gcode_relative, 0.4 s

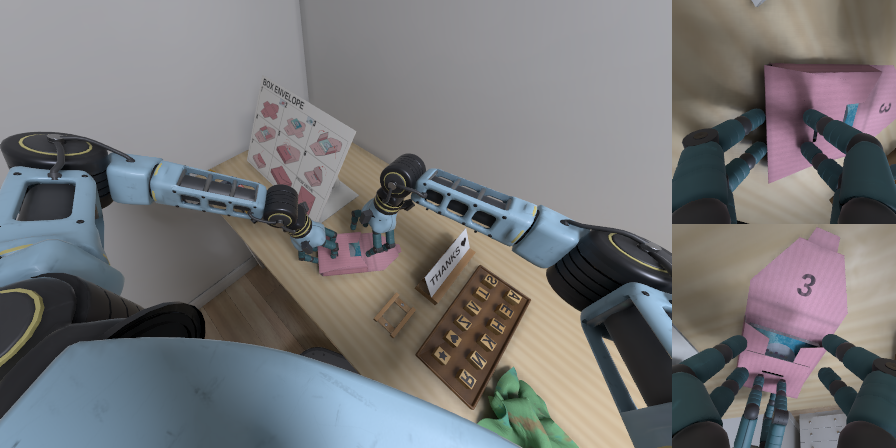R 445 42 70, -9 18 -98, -73 -68 -5, 67, tips 19 -40 126, 19 42 127, -19 42 128, -19 -44 130. L 391 149 27, 14 -31 -94, 40 -85 34, 34, tips 19 25 131, 19 -25 131, -19 -25 131, -19 25 131. Base. Camera 122 24 586, 54 18 -82, 31 -95 0

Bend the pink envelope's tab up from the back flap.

T1 G91 G1 X10.8 Y-19.4 Z-3.6 A0.3 B-2.1 C13.6 S31.6
T1 M100 (thumb) -0.1 13.3 -10.5
T1 M100 (index) 0.0 -13.8 -10.9
T1 M100 (middle) 0.0 -14.0 -12.0
T1 M100 (ring) 0.0 15.6 -14.4
T2 G91 G1 X0.0 Y0.0 Z0.0 A0.0 B0.0 C0.0 S34.7
